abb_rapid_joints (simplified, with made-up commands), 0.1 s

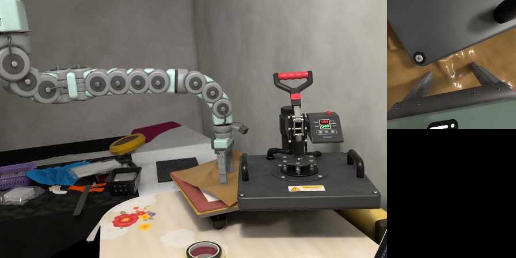R joints -28 30 18 -2 0 -27 21, 780 12 868, 2 -1 -100, -49 -87 0, 98. Torso joints 275. Base. Camera 422 -1310 1382, 18 95 -24, 98 -20 -8
MoveAbsJ [-27.5,29.7,17.8,-1.5,0.0,-27.4,21.2], v10, fine, tool0;
g_MoveTo 97.8;
Set_torso [275.0];
Set_base [0.0,0.0,0.0];

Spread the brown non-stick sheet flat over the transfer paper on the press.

MoveAbsJ [-30.1,30.0,19.8,-2.1,-0.6,-26.8,24.8], v150, fine, tool0;
g_MoveTo 97.7;
Set_base [-0.2,0.0,0.0];
